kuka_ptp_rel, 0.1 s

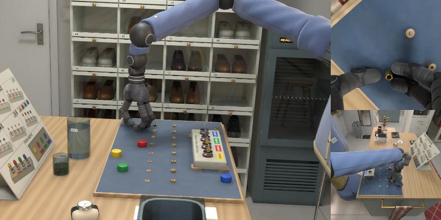R joints 115 43 -127 99 -68 14 0, 790 -350 15, -1 0 -100, -80 60 1, 17, tips 0 -20 158, 15 19 160, -15 19 160. Torso joints 637. Camera 563 1376 610, 6 -96 -29, -100 -8 4

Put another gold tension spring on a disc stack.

GRIP(15.2)
SET_thumb({thumb_x 0.0, thumb_y 2.7, thumb_z 0.1})
SET_index({index_x 0.0, index_y -1.9, index_z 0.0})
SET_middle({middle_x 0.0, middle_y -2.3, middle_z 0.0})
